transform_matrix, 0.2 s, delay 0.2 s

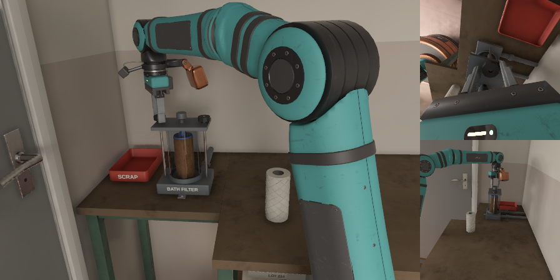R 777 18 229, 0 0 -100, 99 -15 0, 43. Camera -50 324 469, 81 -47 -35, -51 -86 -4
matrix: 0.146 0.989 0.004 0.777 0.989 -0.146 0.003 0.018 0.003 0.003 -1.000 0.229; gripper: 0.043

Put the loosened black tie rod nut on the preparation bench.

matrix: 0.202 0.979 0.003 0.777 0.979 -0.202 0.002 0.017 0.003 0.002 -1.000 0.230; gripper: 0.000
